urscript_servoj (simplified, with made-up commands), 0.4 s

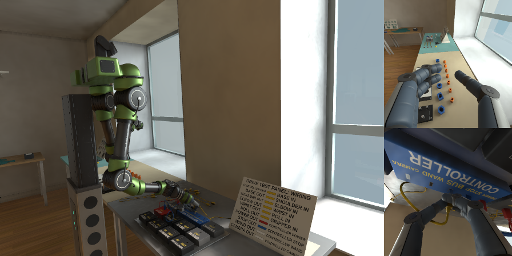R joints -13 -22 93 -66 -43 -53, 442 -205 68, 58 13 -80, -44 88 -17, 0, tips 0 -9 144, 12 -3 143, -12 13 148. L joints 39 7 126 1 -62 100, 466 639 502, 15 92 -35, 98 -19 -8, 24, tips 0 21 145, 12 -19 146, -12 -20 147. Torso joints 830. Base. Camera -365 -1282 719, 60 79 -11, 79 -61 -5
right: servoj([-0.2343, -0.3856, 1.6255, -1.1432, -0.7491, -0.9254])
right: rq_move(255)
right: set_thumb([0.000, -0.009, 0.144])
right: set_index([0.012, -0.003, 0.143])
right: set_middle([-0.012, 0.013, 0.148])
left: servoj([0.6741, 0.1290, 2.2041, 0.0111, -1.0855, 1.7412])
left: rq_move(206)
left: set_thumb([0.000, 0.021, 0.145])
left: set_index([0.012, -0.019, 0.146])
left: set_middle([-0.012, -0.020, 0.147])
set_torso([0.830])
set_base([0.000, 0.000, 0.0000])

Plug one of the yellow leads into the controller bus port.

right: servoj([-0.2307, -0.3853, 1.6162, -1.1512, -0.7425, -0.9161])
right: set_thumb([0.000, 0.002, 0.140])
right: set_index([0.012, -0.007, 0.142])
right: set_middle([-0.012, -0.003, 0.141])
left: servoj([0.6734, 0.1294, 2.2030, 0.0101, -1.0852, 1.7416])
